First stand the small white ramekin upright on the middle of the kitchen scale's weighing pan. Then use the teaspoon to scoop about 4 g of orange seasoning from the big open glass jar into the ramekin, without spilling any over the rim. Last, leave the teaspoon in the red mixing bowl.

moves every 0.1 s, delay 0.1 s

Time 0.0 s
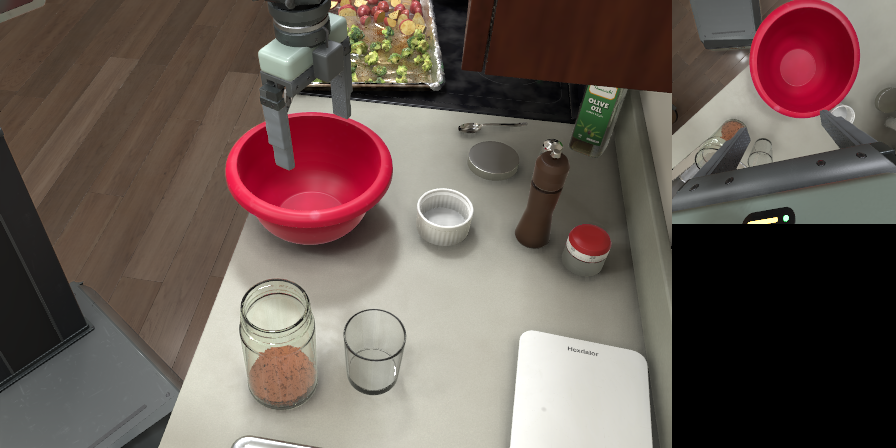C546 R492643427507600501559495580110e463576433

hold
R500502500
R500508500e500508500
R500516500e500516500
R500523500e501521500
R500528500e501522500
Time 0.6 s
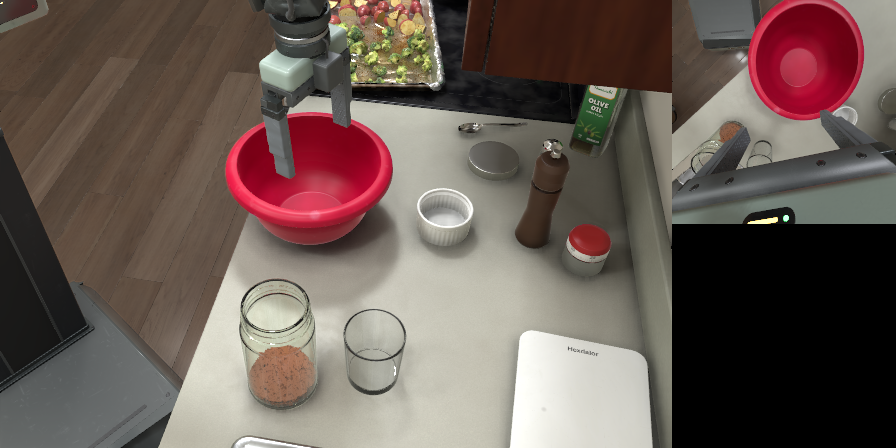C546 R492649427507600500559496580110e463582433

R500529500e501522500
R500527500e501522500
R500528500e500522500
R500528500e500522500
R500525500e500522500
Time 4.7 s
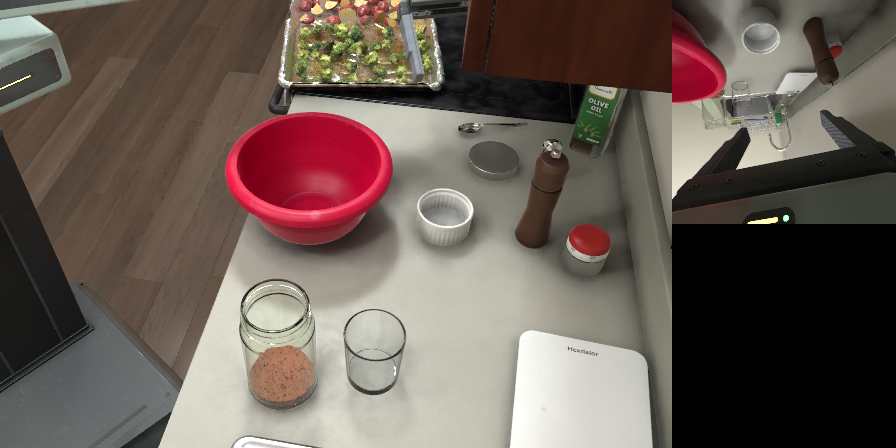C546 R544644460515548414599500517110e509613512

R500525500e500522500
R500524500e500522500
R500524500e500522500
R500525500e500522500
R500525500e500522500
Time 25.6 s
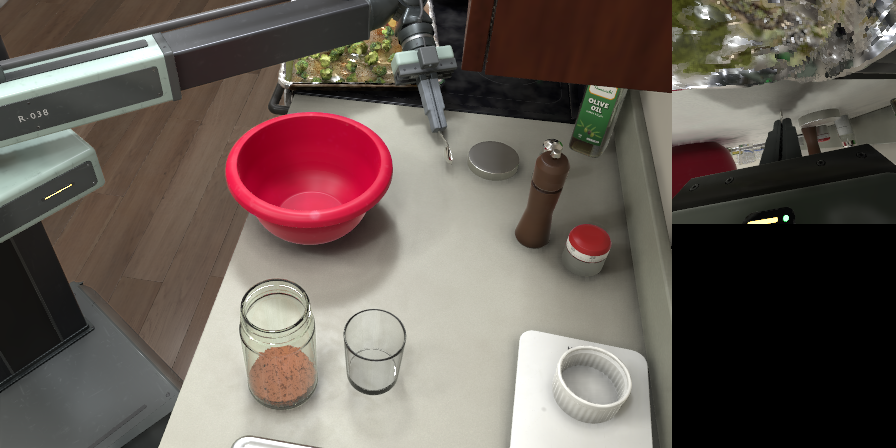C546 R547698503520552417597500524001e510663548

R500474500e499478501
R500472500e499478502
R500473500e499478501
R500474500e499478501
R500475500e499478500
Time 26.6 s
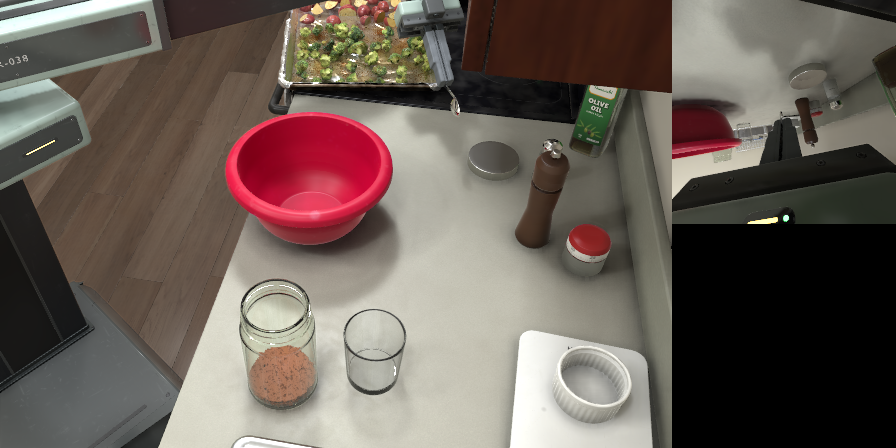C546 R547673503520551416597500524001e510640549

R500475500e499478500
R500475500e499478500
R500476500e499478500
R500476500e499478500
R500477499e499478499
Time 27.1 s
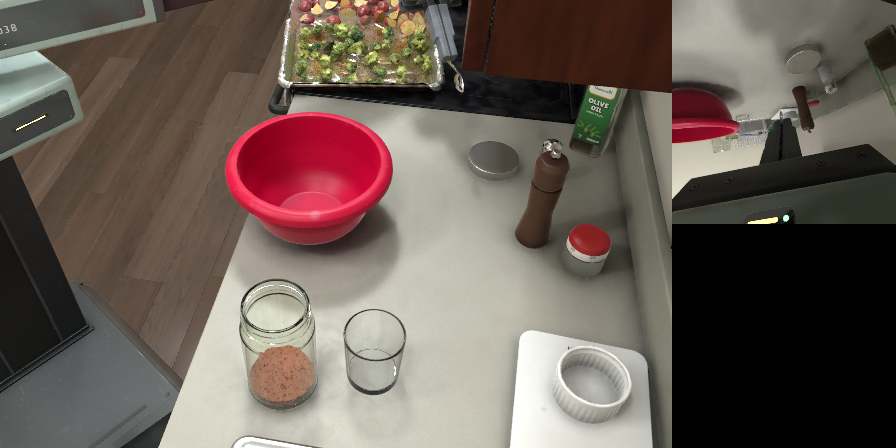C546 R547660503520551416597500524001e510625549

R500480499e500478498
R500485500e500482498
R500491500e500490500
hold
hold
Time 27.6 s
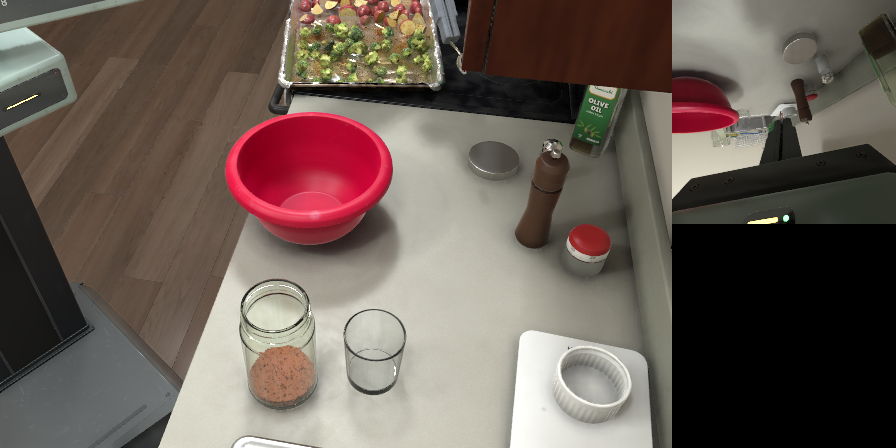C546 R547653503520552417597500524001e511618548

R497498495500502497500
R493496489499505494500
R488492479499510488500
R484490470499514481500
R478488461499517474500
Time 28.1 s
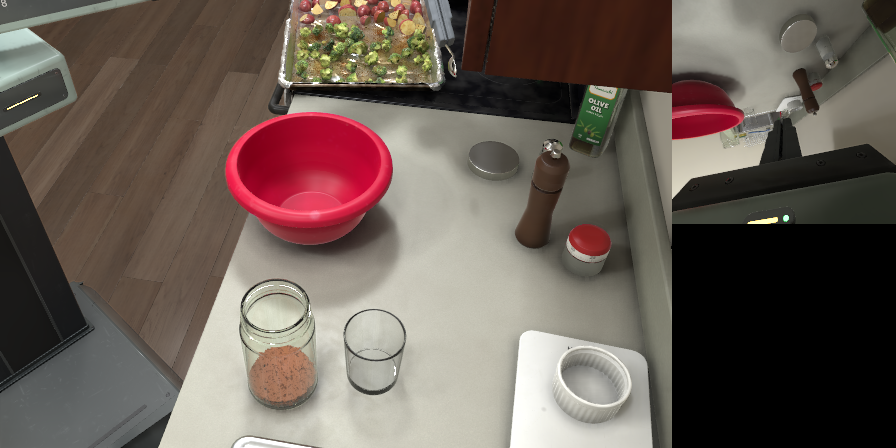C546 R543650495518548414598482510001e507618542

R474486455499519469500
R473486453499519467500
R473487452500518466500
R473488452500517466500
R473489451500516466500
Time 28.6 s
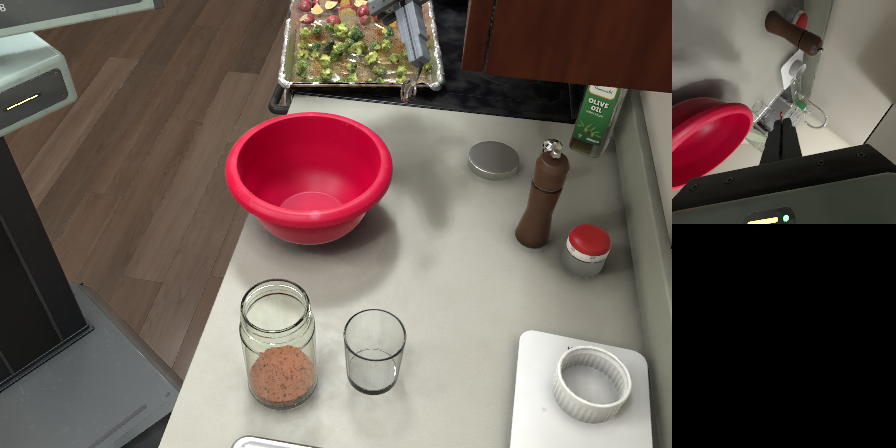C546 R529644471514539409572433483001e497618526

R473490452501515465500
R472491452501515465500
R472492452501515465500
R473493452501515465500
R472495452502514465500
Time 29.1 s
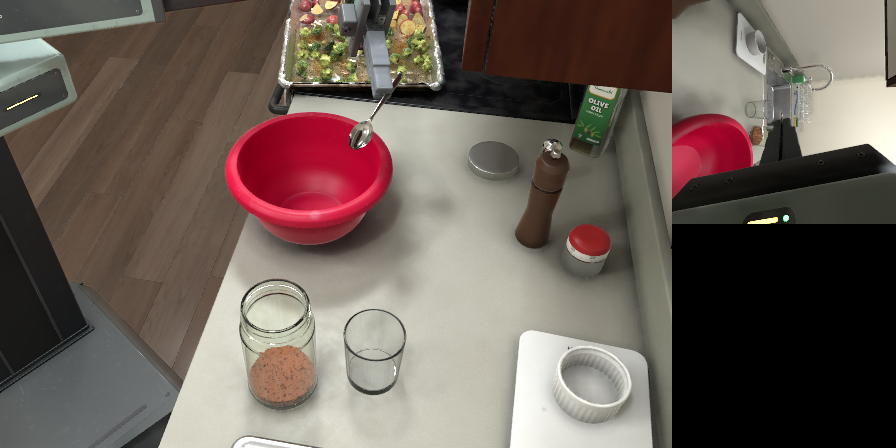C546 R514640445511532406509406469001e483618504

R472496452502514465500
R472497452502514464500
R472497453502513464500
R471498453502513464500
R471500453503513464500
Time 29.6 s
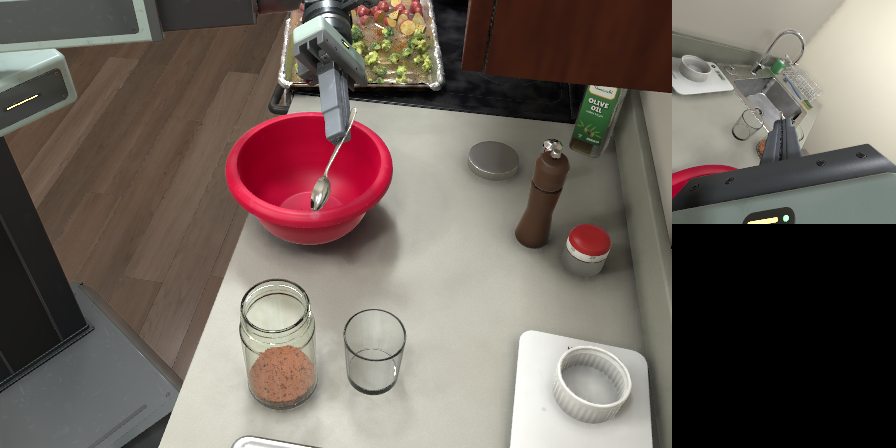C546 R497638415507530405435429473001e467618477

R472502453503514465500
R472502455503514466500
R475502460502513470500
R480503468502512476500
R487503479501509483500
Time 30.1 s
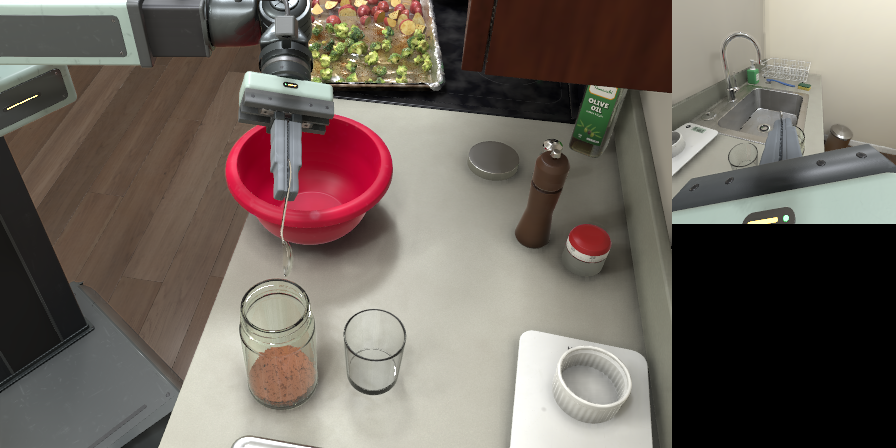C546 R483640392502532405402480492001e456618457

R492501488501505490500
R496500494500502496500
R499500498500501499500
hold
R500499501
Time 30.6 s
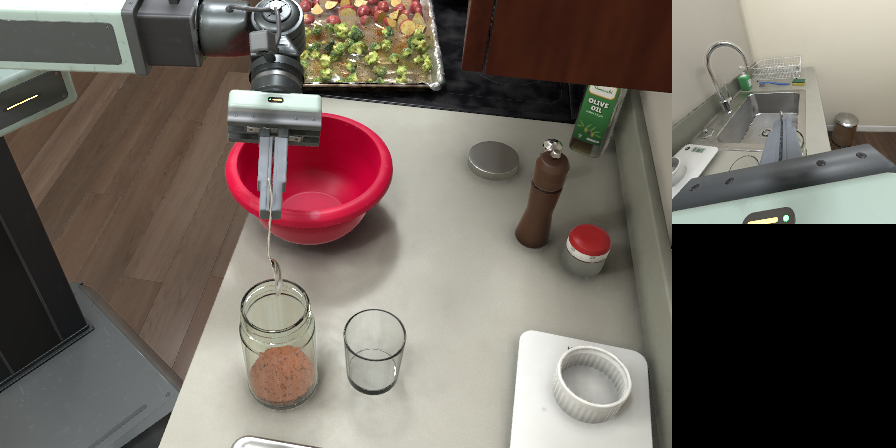C546 R481640389500533405401490497001e455618454

R500500500
R499504497502500501500
R498509493504500501500
R498519490509497501500
R498529487514494502500
R498535484517492502500
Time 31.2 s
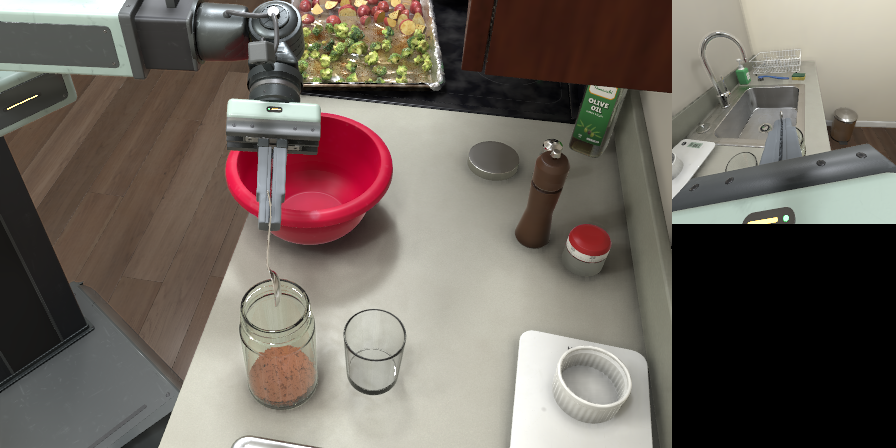C546 R480646385502542409401488493001e453618448

R499537483518491502500
R501536481519490502500
R503534480519490501500
R505532481519490499500
R507529484519491498500
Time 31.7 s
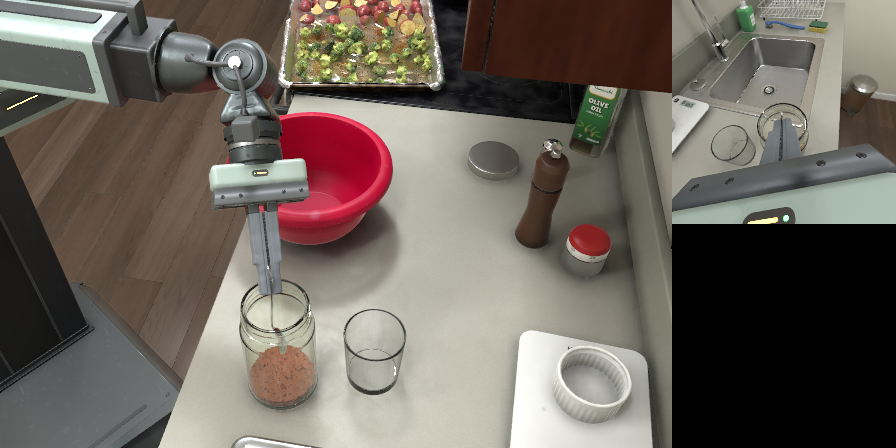C546 R480665375515570430404492472001e446618427

R507526489519492498500
R507523495519493500500
R504519500516495502500
R502515502513497505500
R499511502508498507500
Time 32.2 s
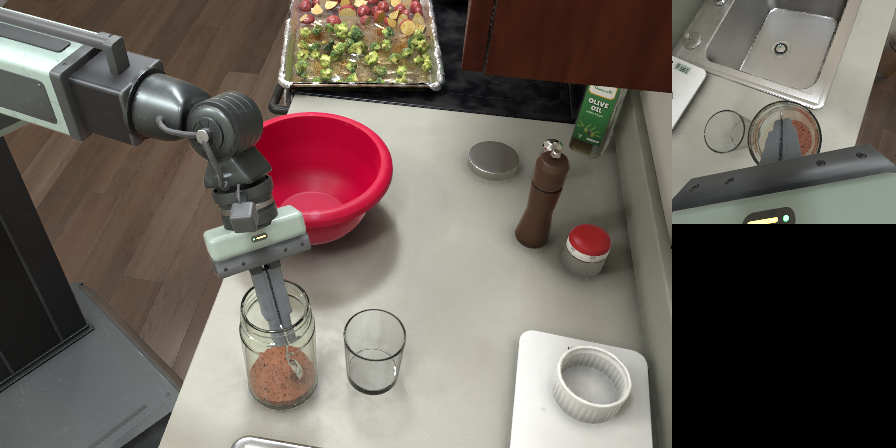C546 R483677371521588458409503459001e447618409

R498507501504499509500
R495504500501500510500
R495503499499500511500
R495503498500500511500
R496502499501500511500
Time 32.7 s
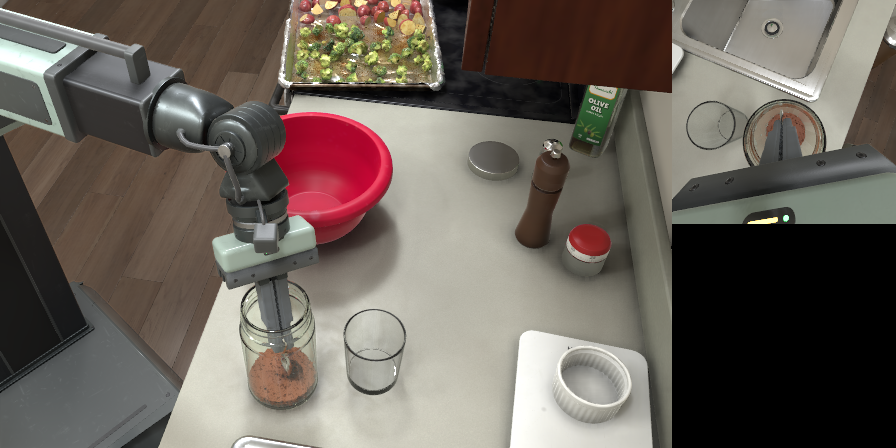C546 R482680371509593463410492458001e454618407

R496501499501500511500
R495500500501500511500
R492499500500501508500
R491497498497500505500
R493494497495500505500
